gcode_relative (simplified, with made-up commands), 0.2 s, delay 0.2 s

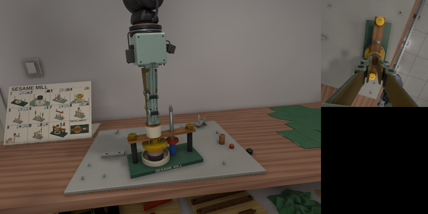R 392 -560 180, 0 0 -100, -98 -18 0, 15. Base. Camera -128 -547 372, 95 -7 -30, -10 -99 -6

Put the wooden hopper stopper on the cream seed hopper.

G91 G1 X0.0 Y0.0 Z0.0 A0.0 B0.0 C0.0 S27.3
